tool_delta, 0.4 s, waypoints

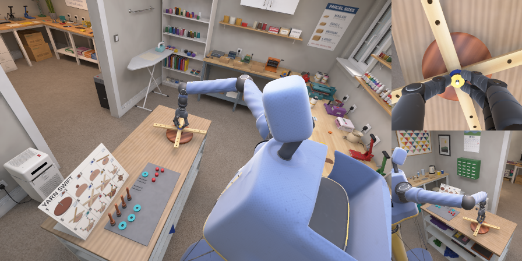R -4 983 1186, 0 100 0, -90 0 45, 17, tips 0 -22 176, 15 17 177, -15 19 178. Base. Camera 1093, 8 65 76, 99 -13 0

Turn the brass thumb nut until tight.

R499500500501500522485t500529486i500482492m500474489 B500500500
